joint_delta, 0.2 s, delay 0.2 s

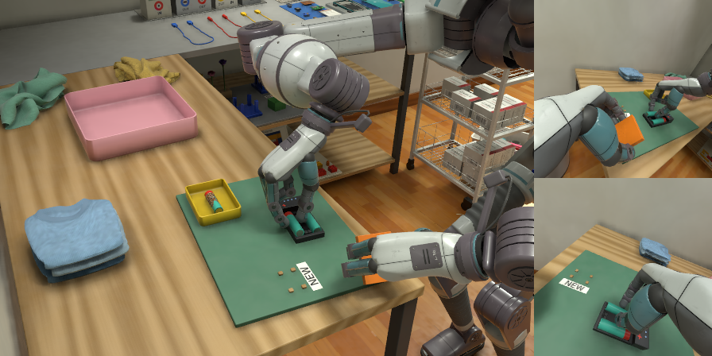R joints 112 41 -76 127 -132 94 -85, 672 -33 40, -1 17 -99, 98 -20 -5, 5, tips 21 40 153, 24 75 155, 9 56 79. L joints 90 74 -58 124 99 -38 38, 631 164 74, -20 -70 -69, -96 29 -1, 51, tips 22 -20 153, 29 -91 155, 7 -92 155. Torso joints 268. Base. Camera 1112 672 667, -40 -73 -55, -87 49 -1

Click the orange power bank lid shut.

R508499507502511508500506t500496500i499504500m500499506 L500500500500500500500485t505448482i500532490m500519494 B500500500
